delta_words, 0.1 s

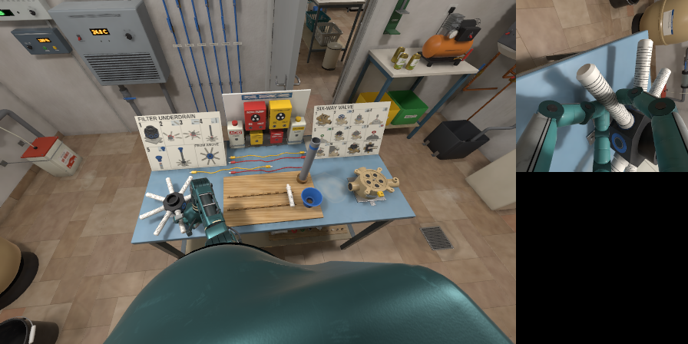R -331 804 296, -68 73 -3, -57 -51 64, 10, tips 0 -5 144, 24 14 154, -6 4 147. Base. Head -26 55. Camera 1711, 0 82 57, 100 0 0

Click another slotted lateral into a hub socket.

R up 1 near 1 tipaway 0 close 10t500489504i484491491m498501499 B500500500
